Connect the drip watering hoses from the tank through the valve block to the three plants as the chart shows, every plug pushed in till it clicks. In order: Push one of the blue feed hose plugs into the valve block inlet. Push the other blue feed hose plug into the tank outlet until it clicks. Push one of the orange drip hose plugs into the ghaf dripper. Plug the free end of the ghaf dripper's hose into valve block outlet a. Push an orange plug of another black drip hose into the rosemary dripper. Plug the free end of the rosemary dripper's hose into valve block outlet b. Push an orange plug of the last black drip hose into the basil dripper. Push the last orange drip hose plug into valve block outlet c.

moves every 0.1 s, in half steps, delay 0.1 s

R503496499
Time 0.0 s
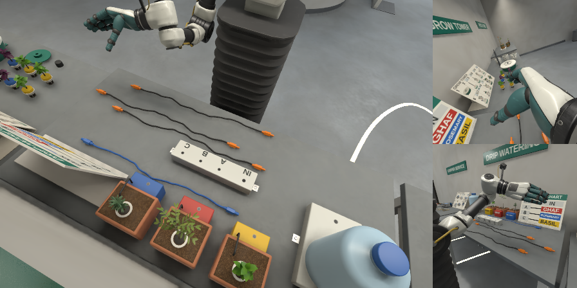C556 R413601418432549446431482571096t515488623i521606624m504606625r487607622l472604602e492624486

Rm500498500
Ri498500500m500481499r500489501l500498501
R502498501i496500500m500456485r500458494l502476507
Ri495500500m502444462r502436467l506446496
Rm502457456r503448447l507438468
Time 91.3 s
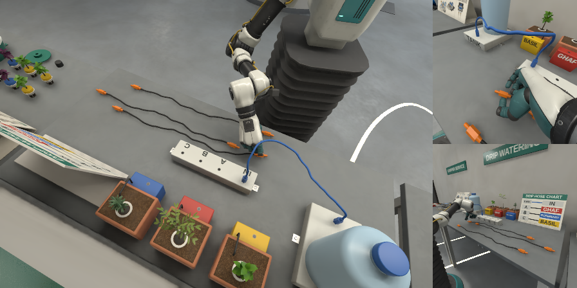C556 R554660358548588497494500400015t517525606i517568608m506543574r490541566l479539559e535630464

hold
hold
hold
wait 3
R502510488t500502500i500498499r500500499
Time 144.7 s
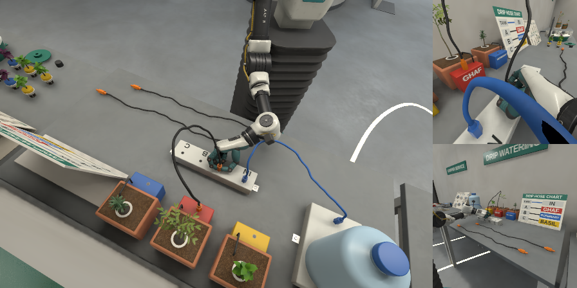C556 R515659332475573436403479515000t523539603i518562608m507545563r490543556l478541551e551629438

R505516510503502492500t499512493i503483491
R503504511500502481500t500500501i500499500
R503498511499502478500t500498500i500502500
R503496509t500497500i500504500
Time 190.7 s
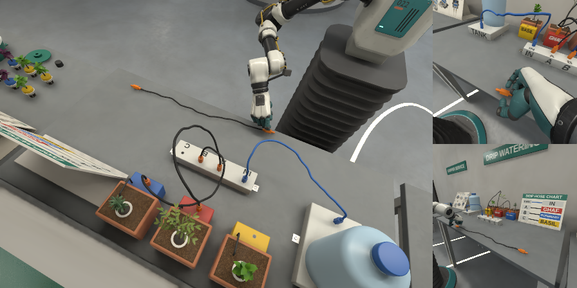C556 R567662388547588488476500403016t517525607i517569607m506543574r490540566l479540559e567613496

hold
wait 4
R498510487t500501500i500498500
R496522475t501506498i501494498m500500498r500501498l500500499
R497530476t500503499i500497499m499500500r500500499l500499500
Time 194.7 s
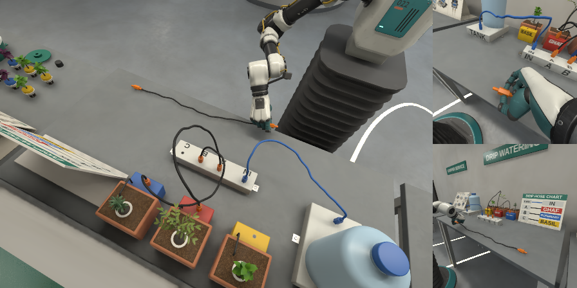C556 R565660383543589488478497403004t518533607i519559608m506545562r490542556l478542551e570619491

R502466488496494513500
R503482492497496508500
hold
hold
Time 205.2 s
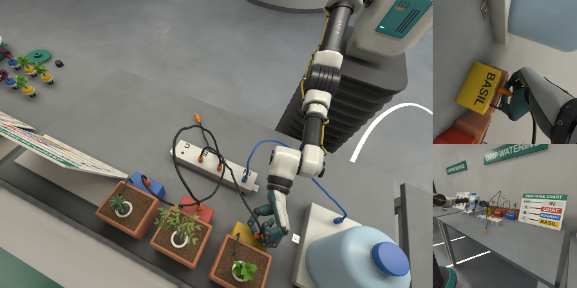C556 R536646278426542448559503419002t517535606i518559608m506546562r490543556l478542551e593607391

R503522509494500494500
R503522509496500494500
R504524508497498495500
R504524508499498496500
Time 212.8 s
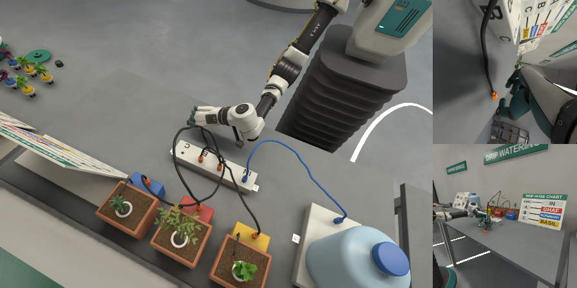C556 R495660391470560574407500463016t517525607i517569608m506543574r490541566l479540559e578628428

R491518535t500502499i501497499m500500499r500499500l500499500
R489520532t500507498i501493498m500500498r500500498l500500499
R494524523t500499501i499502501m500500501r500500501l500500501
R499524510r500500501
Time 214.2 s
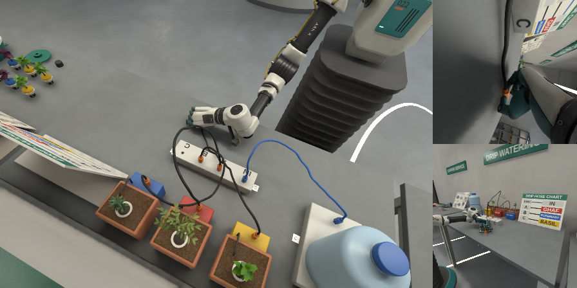C556 R492669398469560574408500462006t517532606i518563608m506543574r490540566l478539559e577630434

Rt501507496i502491495m500500498r500500498l501500498
Rt502514493i503485491m500500497r500500497
Rt502512494i502489494m500500497l501501497
Rt501507497i500492497m500500497r500500497
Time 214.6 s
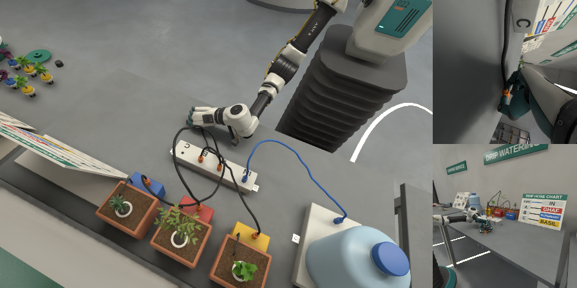C556 R492669398469560574408500462003t518533605i519559607m506543572r490540564l479539558e577630434

Rt501508497m500500497r500500497l501500498
Rt500507498m500500497l500500498
Rm500500497r500500497l500500498
Rt501508496i502490495m500500497l500500498
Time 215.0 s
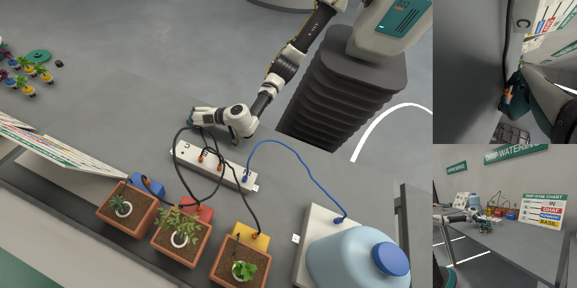C556 R492669398469560574408500462003t518534605i518560607m506543568r490540561l479540555e577630434

Rt501510495i502488494m500500497r500501497l500501498
Rt502512494i503487493m500500497l500501498
Rt501514493i503485491m500501498r500501498l500501498
Rt502515492i503484490m500501498r500501498l500501498
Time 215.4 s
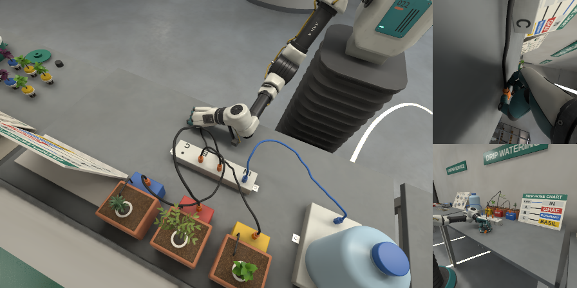C556 R492669398469560574408500462003t518534605i518560608m507543565r490541558l478541553e577630434

R504500499i501484490m500501499
R504492501t502517492i502482490m500501499r500501499
R504482501r500502499
R502466501t501513494i503485492
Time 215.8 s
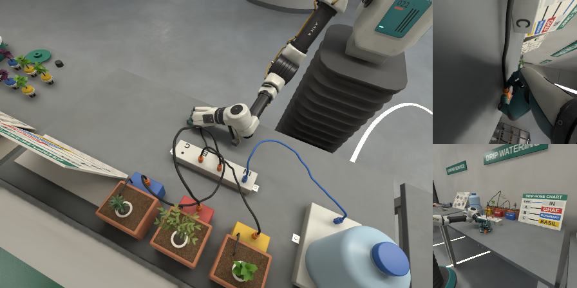C556 R492668398469560574408500462003t518534605i518559608m506545563r490542556l478542551e577630435

R502454501t500509496i502490494m500500499l500500499
R499442496492504499500t500507497i502491495
R499436491481508500500
R497444489481508500500l501500500
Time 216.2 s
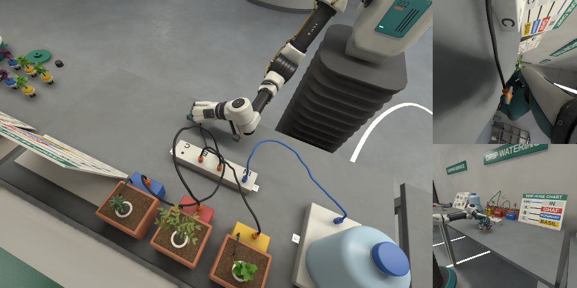C556 R492660398470562573407499463003t518534606i518559608m506545562r490543555l478542550e576630436

R501462492485506501500
R501478496
hold
R502496501500500500500
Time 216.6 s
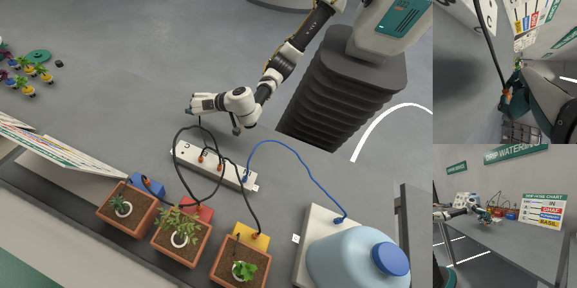C556 R492653396473570566406495467003t518533606i519559608m506545562r490543555l478542550e574629436

hold
R502496501
hold
R501494496493500502500t501511494i502488493m500500501l500500501
R498490487480502502500t501512494
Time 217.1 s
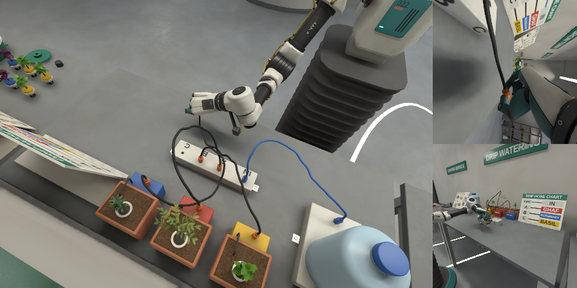C556 R492652395473570566406495467003t518533606i519559608m506545562r490543555l478542550e574629436

R497486476467504504500t501513494i503487493
R495482465456504506500
R494482460449504506500
R494480460448506504500
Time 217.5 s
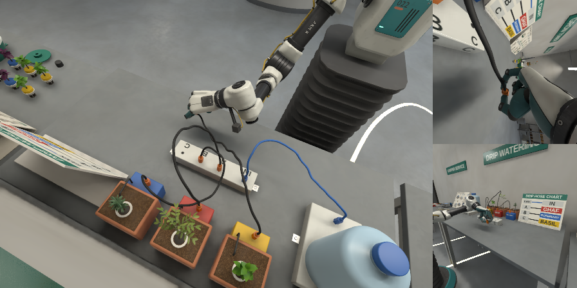C556 R490651389472584547405484472000t516536605i527555607m506545563r490543556l478542551e573628437

R493482464447508501500t501508496i496495497
R492484466448508499500t502511494i497493496
R494484468446508497500t502513492i498489493
R494484466446506497500i503486488
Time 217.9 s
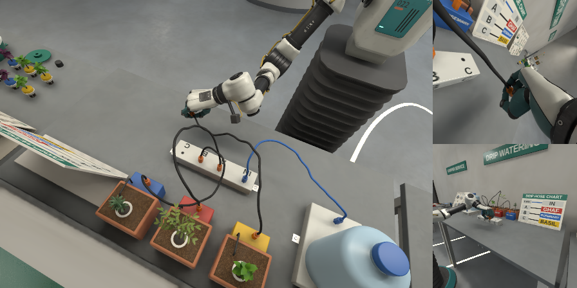C556 R489648379474596513404475486000t518541604i519552608m507546561r490543556l478542551e570628440

R494484466446506497500t502517489i504483487
R494486468446508497500
R494488468447508495500
R493488464447508493500t503519488i504483486
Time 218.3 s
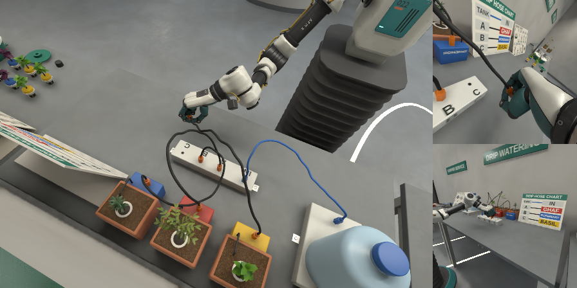C556 R487646371476594477403476501000t518540605i519550608m506546561r490543556l478542551e568627446

R492486461448508491500
R492490461449506489500
R493500464451506488500t502516490i503486489
R496516469459506489500t502517489i503486488r499500501
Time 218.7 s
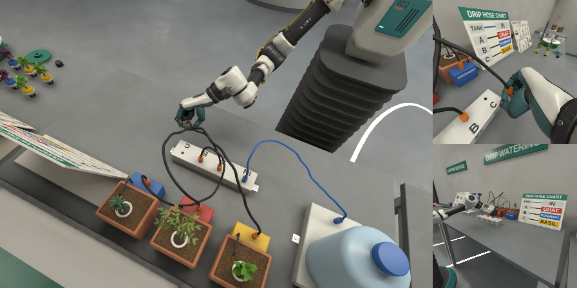C556 R485644361481581444402486513000t518541606i519550608m506546561r490543556l478542551e566626449

R496526473470504494500m500499503
R498528480482502498500t502516490i503486489r500499501
R501520490i503487489l501499501
R504508495497500501500t502515491i503487490
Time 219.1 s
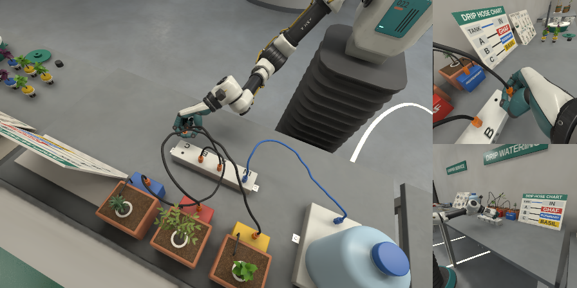C556 R484650356483570430402494518000t518541606i519550608m506545561r490543557l478542551e568627447

R503500499t502514491i503488490m500499503
Rr500500501
R501496503t502514492
Rt502514491m500499504
hold
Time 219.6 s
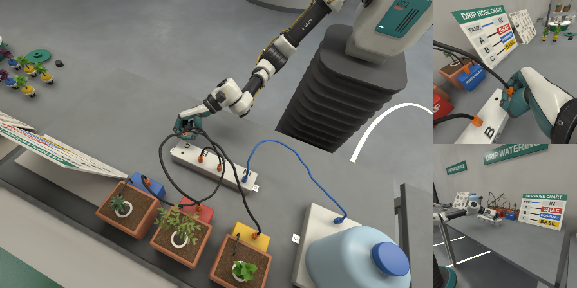C556 R484650355482569430402493518000t518541606i519550609m507545562r490542558l479541552e568628447

R502496501t502513492i503488491l500500501
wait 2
Rt502512493i503490492
Ri502490492
Rm500500504r500499501
hold
R502496501t503519486i504481484m500500503r500500499l500500499
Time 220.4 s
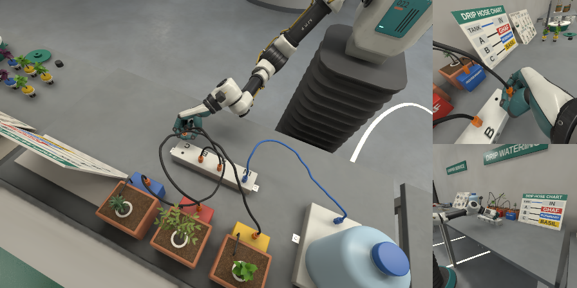C556 R484650355482569430402493518000t518541607i520551609m506545562r490542558l478541553e568628447

Rm500500501
Rt503519486l500501498
Rt501508496i501494495r499501499
Rt501508495i501493494m500499503r500500501l501500501
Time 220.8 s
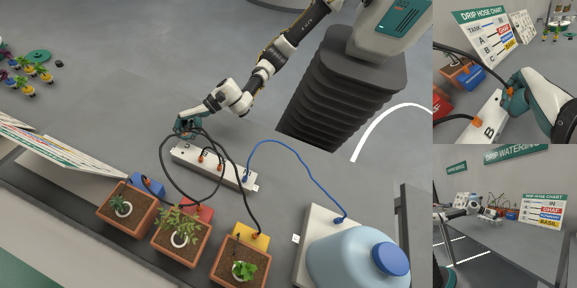C556 R484650355482569430402493518000t518542607i519550609m506545562r490542557l478541552e568628447

Rt501510494i502492493m500499504l501499502
Rt503520486i504481483
Ri502481484m500500501r500500499l500500499
hold
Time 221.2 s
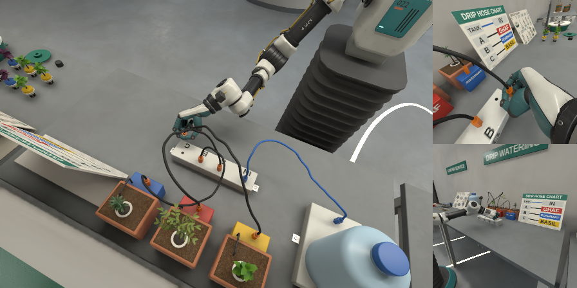C556 R484650355482569430402493518000t517542607i520551609m506545563r490542558l479541553e568628447

Rm500500501r499501498
Rl500501499
Rt501507496i501495495m500499503r500500501l500500501
Rm500499504r500499502l501499502
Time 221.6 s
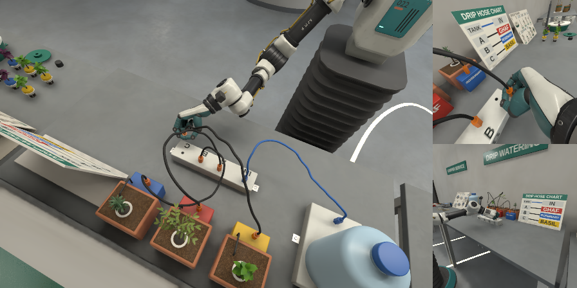C556 R484650355482569430402493518000t517542607i519550609m506546562r490543557l478542551e568628447

Rt502508495i502493494m500498505r500499503l501499503
Rt504520486i505480484m500499503r500500501l501500501
R504492506i505480483m500500501r500501499l500501499
R512482521r500501497
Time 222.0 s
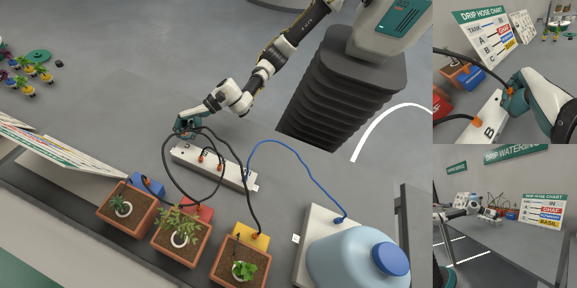C556 R484650355482569430402493518000t517542607i519551609m507544563r490542559l479541554e568628447

R515476530507500504500t501505497i501496496m500500502r500500499
R511480523525498514500m500499504r500499501l500499501
R507486511541494524500t501507496i501494495m500499505r500499503l501499502
R509490503548494526500t504521485i505479482m500499503r500500501
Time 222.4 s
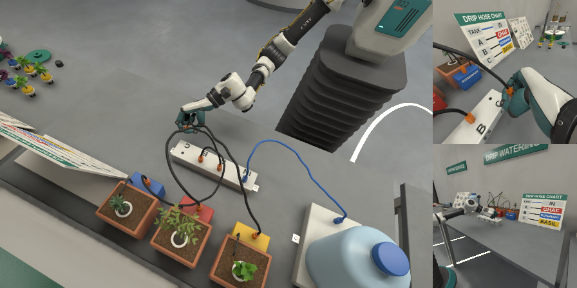C556 R486647361478576438402484516000t517541607i519552610m507545563r490542558l478541553e568628451

R516500503549494523500t504520486i505480483m500500501r500501499l500501499
R524506504551494519500t504520485i505480483r500501497
R533516509551492513500t501505497i501496496m500500502r500500499l500500499
R540524513553492507500m500499504r500499501l501499501
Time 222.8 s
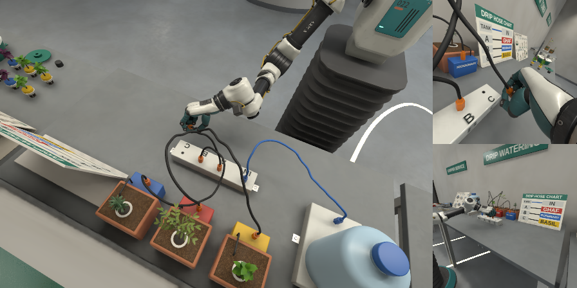C556 R489649363467589467406466501000t517542607i519551609m507545563r490543558l478541552e573630444

R542530520552490501500t501507496i501494495m500499505r500499503l501499502
R537532529552490496500t503520486i505480483m500499503r500500501l500500501
R527532539553488492500t503520485m500500501r500501498l500501499
R517530545554488490500m500501500
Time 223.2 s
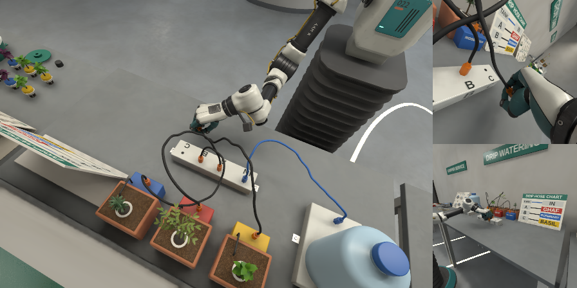C556 R496656369468595500407469482000t518542607i519551609m507544564r490542560l478540554e579632439

R506524552554486490500t501506496i501495495m500500502r500500499
R494516557553486492500m500499504r500499501l500499501
R486510561551488492500t501508495i502493494m500499505r500499502l500499502
R483506558549488491500t503520486i505480483m500499503r500500501l500500501
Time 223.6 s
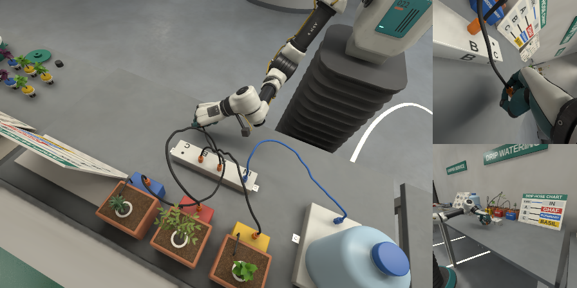C556 R496661382472590534408486463000t518542607i519552609m507545563r490542558l478541553e578631439

R484510547542490493500m500500501r500501499l500501499
R487518532525494496500r500501498
R494526519t501507496i502494495m500500502r500500499l501500499
R499528510502500501500m500499504r500499501l501499501
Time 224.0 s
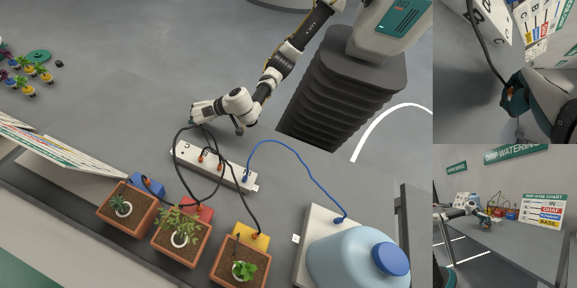C556 R493665391474580554410500456000t518542607i519551609m507545563r490543558l478541553e575630440

R501522503t501508495i501493494r500499502l501499502
Rt503520485i501481484m500500502r499500500l500500501
R504502499t503521484i501481483m500501500r499501498l500501499
Ri503480482m500500499l500501498
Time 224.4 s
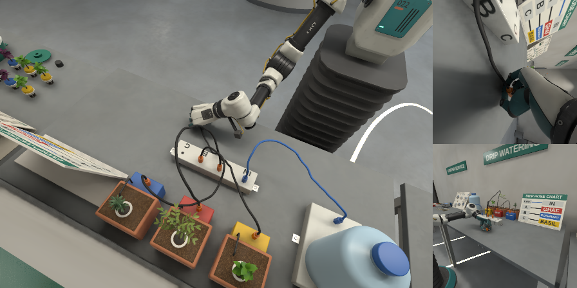C556 R493669392473580554410500456000t517542607i520551609m507545564r490542559l478541554e575630440

Rt504519486i504481484r500501498l500501498
Rm500499500r500501498
Rt502509495i502492494
Rm500499502r500499501l501499501
